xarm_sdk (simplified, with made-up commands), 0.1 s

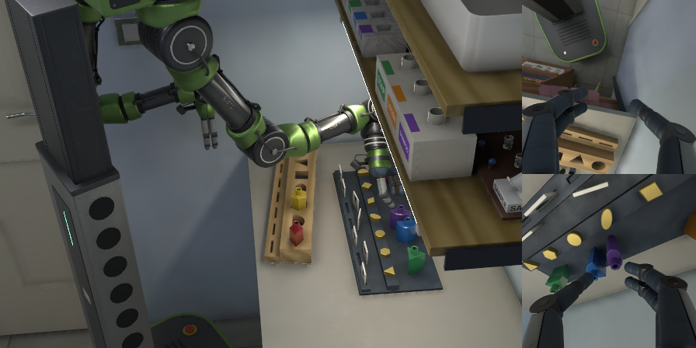R 599 -342 920, 21 -33 -92, 82 57 -1, 43, tips 0 -30 145, 12 30 147, -12 29 146. L 335 191 939, 0 1 -100, 38 93 1, 60, tips 0 39 145, 12 -38 146, -12 -38 146. Base. Camera -474 -1446 2108, 42 69 -59, 84 -55 -5
right.set_servo_cartesian([598.6, -342.5, 920.5, -179.4, 22.9, 124.8])
right.set_gripper_position(289)
right.move_thumb(0.0, -30.4, 145.4)
right.move_index(11.5, 29.7, 146.7)
right.move_middle(-11.5, 29.5, 146.4)
left.set_servo_cartesian([334.9, 190.8, 939.1, 179.7, -0.2, 158.0])
left.set_gripper_position(402)
left.move_thumb(0.0, 38.8, 145.3)
left.move_index(11.5, -37.9, 146.4)
left.move_middle(-11.5, -37.9, 146.4)
base.move(0.0, 0.0, 0.0)

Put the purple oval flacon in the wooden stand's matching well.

right.set_servo_cartesian([616.8, -348.0, 909.5, -180.5, 24.3, 120.5])
right.set_gripper_position(290)
right.move_thumb(0.0, -30.2, 145.3)
right.move_index(11.5, 29.8, 146.6)
right.move_middle(-11.5, 29.6, 146.3)
left.set_gripper_position(404)
left.move_thumb(0.0, 39.6, 145.1)
left.move_index(11.5, -38.2, 146.5)
left.move_middle(-11.5, -38.2, 146.5)
base.move(-0.1, 0.0, 0.0)
